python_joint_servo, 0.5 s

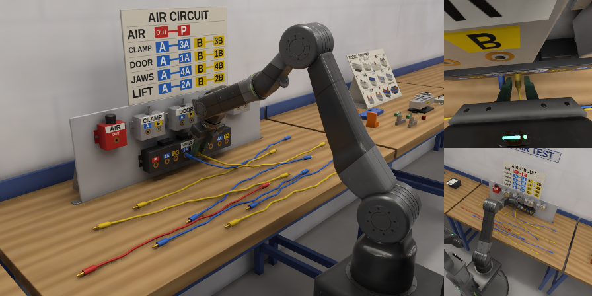R joints -13 39 74 -7 37 12, 718 73 69, 49 5 -87, 9 -100 0, 26. Torso joints 353. Base. Camera -362 846 555, 73 -59 -34, -64 -77 -1
arm.servo_j([-0.232, 0.685, 1.300, -0.115, 0.645, 0.211])
arm.gripper.move(0.026)
torso.move(0.353)
base.move(0.000, 0.000, 0.000)

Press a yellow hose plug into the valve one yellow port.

arm.servo_j([-0.235, 0.655, 1.313, -0.101, 0.662, 0.187])
